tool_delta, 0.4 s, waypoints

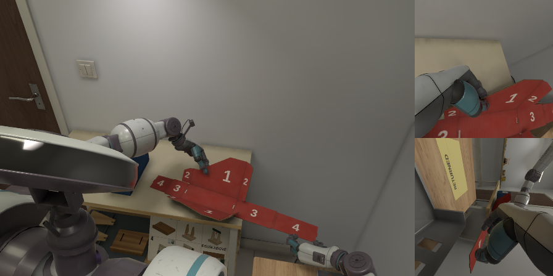R 355 1065 728, 10 54 84, -99 -1 12, 55, tips 22 21 153, 29 95 155, 6 96 154. L -9 1029 1071, 48 54 -69, -29 -64 -71, 0, tips 22 -47 152, 29 -63 154, 6 -65 153. Base. Camera 1913, 0 62 78, 100 0 0

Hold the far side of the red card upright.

R500500500500500500501t500500500i500500500m500500500 L505506494500502501500t504469486i499523489m500510495 B500500500
